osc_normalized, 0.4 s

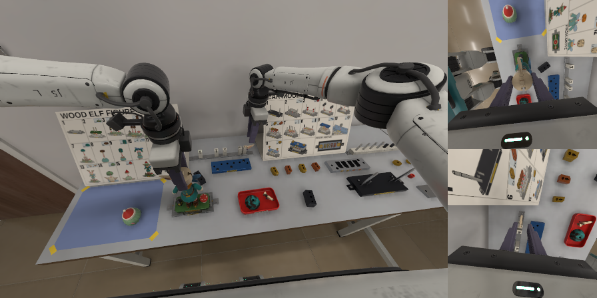R 611 -167 865, 0 -1 -100, -100 -3 0, 27. L 382 89 948, 0 0 -100, 100 4 0, 50. Base. Head -5 48. Camera 149 -7 1316, 67 -6 -74, -9 -100 0

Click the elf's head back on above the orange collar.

[0.000, 0.000, 0.000, 0.000, 0.000, 0.000, 0.57, 0.000, 0.001, -0.086, -0.001, 0.001, 0.015, 0.38, 0.000, 0.000, 0.000, 0.000, 0.000]
